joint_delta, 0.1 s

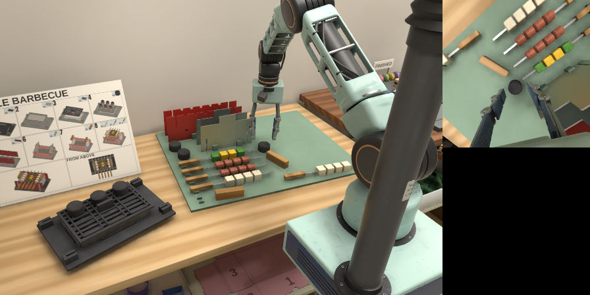R joints -2 51 -19 80 19 52 5, 609 -100 923, 0 1 -100, 46 89 0, 57. Torso joints 420. Base. Camera -366 534 1575, 76 -37 -53, -43 -90 1

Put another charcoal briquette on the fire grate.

R508505500491499502495500 B500500500
